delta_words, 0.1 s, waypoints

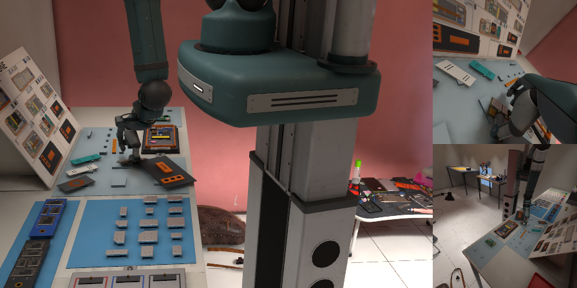R -224 505 1131, -8 100 -1, -53 -3 85, 29, tips 16 16 107, 16 78 108, 6 44 74. Base. Camera 527, 1 38 93, 100 -3 0

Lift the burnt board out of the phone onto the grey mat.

R right 5 up 3 away 1 tipnear 3 ccw 2 tipright 5 open 1t500500500i500500500m500500500 B500500500
